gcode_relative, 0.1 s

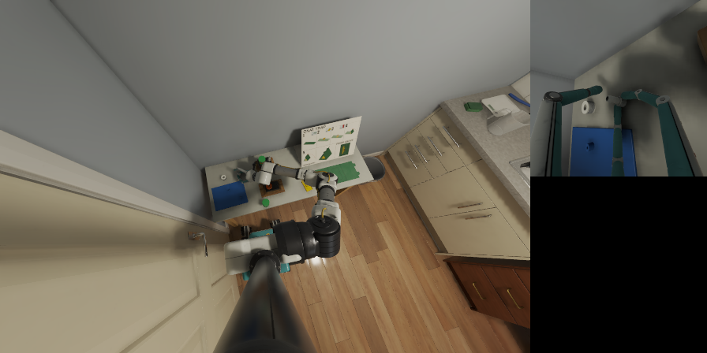R 542 84 16, 49 56 -67, -44 -50 -75, 35, tips 0 -43 200, 13 5 199, -14 5 199. Camera 31 -17 1212, 35 -6 -93, -19 -98 0

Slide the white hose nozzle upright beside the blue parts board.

G91 G1 X0.1 Y-0.2 Z-0.5 A0.0 B0.0 C0.0 S19.7
